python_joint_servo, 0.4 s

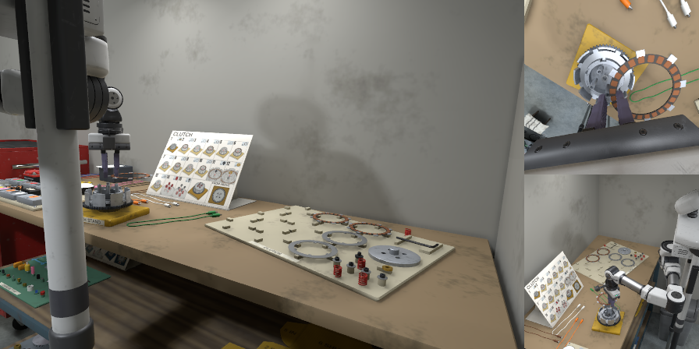R joints -104 90 87 128 88 92 110, 531 241 140, 0 -1 -100, 72 -70 0, 18. Torso joints 685. Base. Camera -174 -592 299, 90 42 -14, 43 -90 4
arm.servo_j([-1.809, 1.573, 1.520, 2.233, 1.531, 1.609, 1.920])
arm.gripper.move(0.018)
torso.move(0.685)
base.move(0.000, 0.000, 0.000)

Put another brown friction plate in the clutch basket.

arm.servo_j([-1.948, 1.556, 1.548, 2.188, 1.570, 1.601, 2.055])
arm.gripper.move(0.009)
